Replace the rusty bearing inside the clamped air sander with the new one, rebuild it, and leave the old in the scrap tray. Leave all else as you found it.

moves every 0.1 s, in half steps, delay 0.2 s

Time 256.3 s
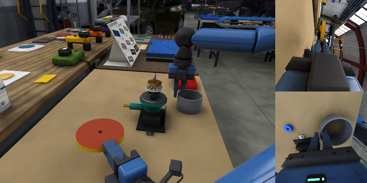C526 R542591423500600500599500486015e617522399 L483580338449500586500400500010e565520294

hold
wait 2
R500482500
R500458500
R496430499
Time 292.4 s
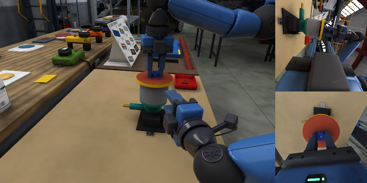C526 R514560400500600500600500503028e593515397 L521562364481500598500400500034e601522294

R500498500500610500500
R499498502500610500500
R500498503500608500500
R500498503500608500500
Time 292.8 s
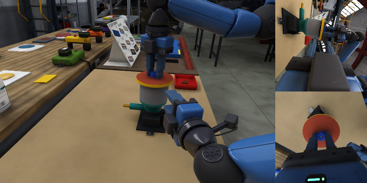C526 R514560400500600500569500428028e593515397 L521562364481500598500400500034e601522294

R499498502500608500500
R499498502500610500500
R499498502499610502500
R500498503499608502500
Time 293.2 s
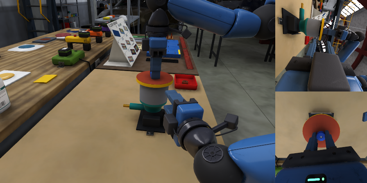C526 R514560400500600500493500400028e593515397 L521562364481500598500400500034e601522294

R500498503500608500500
R500498503500608500500
R500498503500610500500
R500498503500610500500
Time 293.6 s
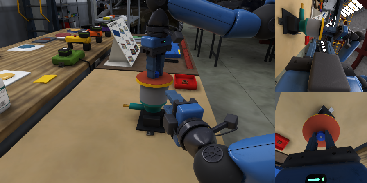C526 R514560400500600500422500438028e593515397 L521562364481500598500400500034e601522294

R500498503500608500500
R500498500500608500500
R500498500500610500500
R500498500500608500500
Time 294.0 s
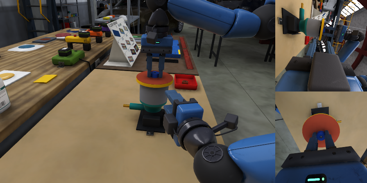C526 R514560400500600500401500517027e593515397 L521562364481500598500400500034e601522294

R500498500500608500500
R499498502500604500510
R499498502500578500500
R499498502500546500500
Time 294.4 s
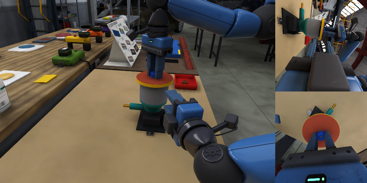C526 R514560400500600500446500584027e593515397 L521562364481500598500400500034e601522294

R499498502500508500500
R502500501500472500500
R502500501500434500500
R501500498500406500500
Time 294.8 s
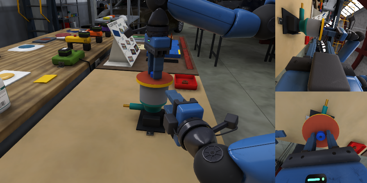C526 R514560400500600500467500594037e593515397 L521562364481500598500400500034e601522294

R501498498500396500500
R501500498500394500500
R500500500500394500500
R500500500500394500500
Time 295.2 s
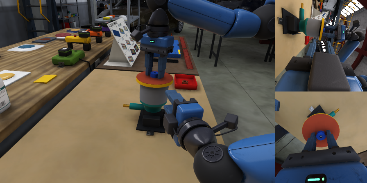C526 R514560400500600500414500551037e593515397 L521562364481500598500400500034e601522294

R500500500500394500500
R500500500500394500500
R500498500500394500500
R500498500500394500500
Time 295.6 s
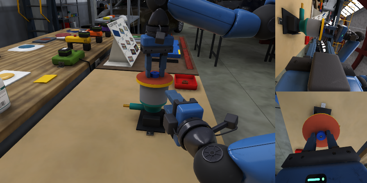C526 R514560400500600500404500472037e593515397 L521562364481500598500400500034e601522294

R500500500500394500500
R500500500500394500500
R500500500500394500500
R500500500500392500500
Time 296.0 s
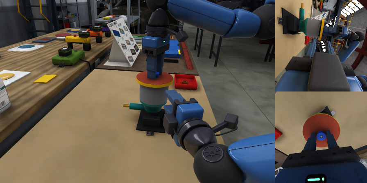C526 R514560400500600500455500411037e593515397 L521562364481500598500400500034e601522294

R500498500502394501500
R500498500502394501500
R501500498500394500500
R501500498500394500500
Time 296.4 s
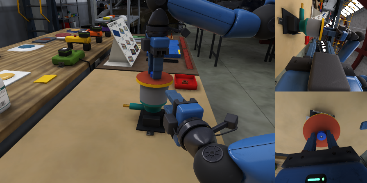C526 R514560400500600500534500406037e593515397 L521562364481500598500400500034e601522294

R502500501500394500500
R502500501500394500500
R500500500500394500500
R500498500500394500500
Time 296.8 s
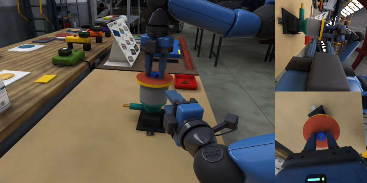C526 R514560400500600500592500461037e593515397 L521562364481500598500400500034e601522294

R500498500500394500500
R500500500502394501500
R500500500502392501500
R500500500500398500463
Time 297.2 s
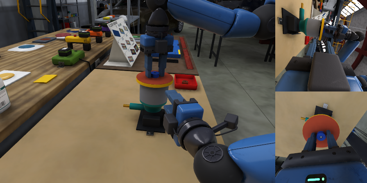C526 R514560400500600500592500540037e593515397 L521562364481500598500400500034e601522294

R500498500500424500500
R500500500500452500500
R500500500500476500500
hold
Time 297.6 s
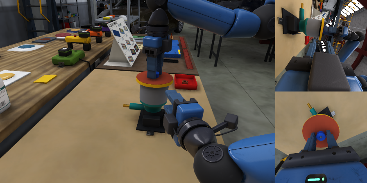C526 R514560400500600500547500588030e593515397 L521562364481500598500400500034e601522294

hold
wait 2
R502500501500546500500
R502500501500590500500
R502500501500604500500
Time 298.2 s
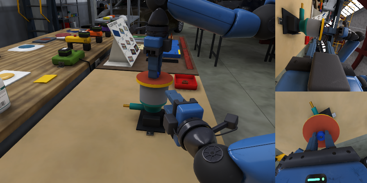C526 R514560400500600500541500591027e593515397 L521562364481500598500400500034e601522294

R502500501500606500500
R502500501500604500500
R500500500500604500500
R500500500500606500500
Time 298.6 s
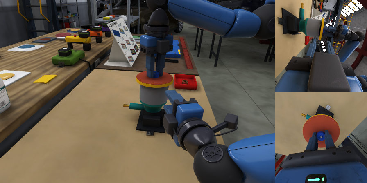C526 R514560400500600500592500539027e593515397 L521562364481500598500400500034e601522294

R500500500500606500500
R500500500500606500500
R500500500500606500500
R500500500500606500500
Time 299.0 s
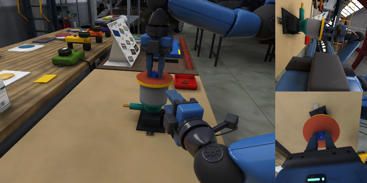C526 R514560400500600500592500460027e593515397 L521562364481500598500400500034e601522294

R499500502500606500500
R499500502499606502500
R499500502499606502500
R499500502500606500500
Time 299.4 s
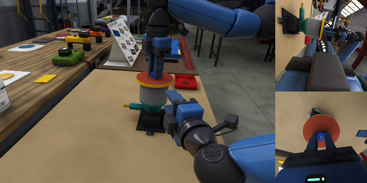C526 R514560400500600500534500406027e593515397 L521562364481500598500400500034e601522294

R499500502500604500500
R499500502500606500500
R497500503500606500500
R497498503500606500500
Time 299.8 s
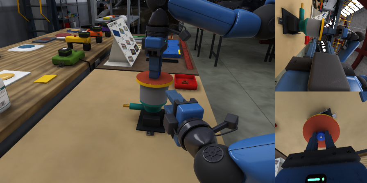C526 R514560400500600500455500411027e593515397 L521562364481500598500400500034e601522294

R499498504500600500500
R499498504500572500500
R499498504500544500500
R500498503500532500500
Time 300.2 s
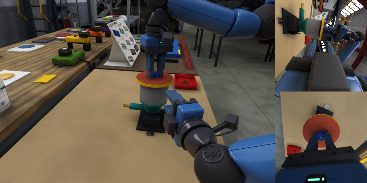C526 R514560400500600500405500469027e593515397 L521562364481500598500400500034e601522294

R500498503500528500500
R500498503500528500500
R500498503500528500500
R500498503500528500500
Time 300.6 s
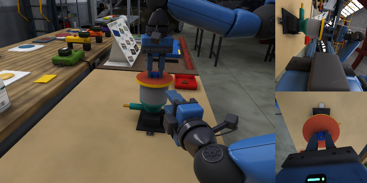C526 R514560400500600500400500497027e593515397 L521562364481500598500400500034e601522294

R500498503500530500500
R500498503500530500500
R502498504500528500500
R500500500500498500500
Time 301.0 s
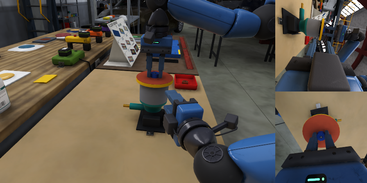C526 R514560400500600500402500518027e593515397 L521562364481500598500400500034e601522294

hold
hold
hold
hold
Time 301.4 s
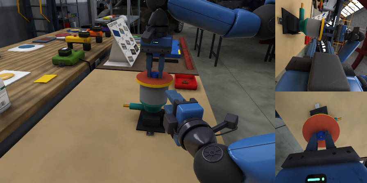C526 R514560400500600500402500522027e593515397 L521562364481500598500400500034e601522294

R500500500500500500517
hold
hold
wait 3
R500498500
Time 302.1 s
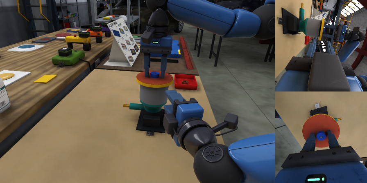C526 R514560400500600500402500522044e593515397 L521562364481500598500400500034e601522294

R502484501
R502468501
R502458523
R503456549
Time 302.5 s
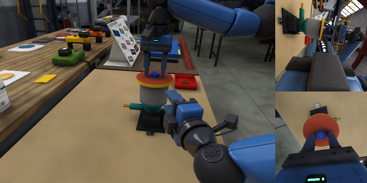C526 R514558400500600500402500522044e592515397 L521562364481500598500400500034e601522294

R502470575
R503488595
R505498602
R505500602
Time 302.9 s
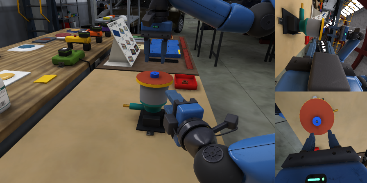C526 R515550413500600500402500522044e591514401 L521562364481500598500400500034e601522294

R504500598
R503498589
R503500568
R502500547
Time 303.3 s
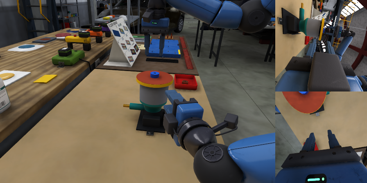C526 R516550435500600499402500522044e589512409 L521562364481500598500400500034e601522294

R502500523
R500498506
R500498500
hold
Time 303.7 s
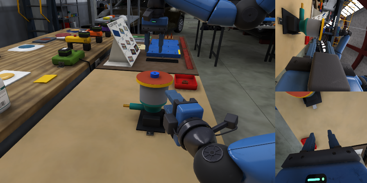C526 R516550444500600500402500522044e587510413 L521562364481500598500400500034e601522294

hold
hold
hold
hold
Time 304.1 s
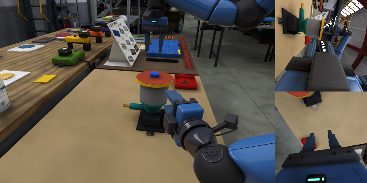C526 R516550444500600500402500522044e587510413 L521562364481500598500400500034e601522294

hold
hold
hold
hold
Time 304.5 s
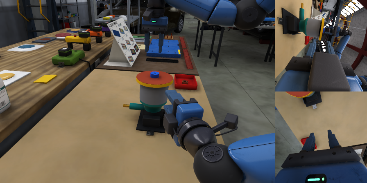C526 R516550444500600500402500522044e587510413 L521562364481500598500400500034e601522294

done
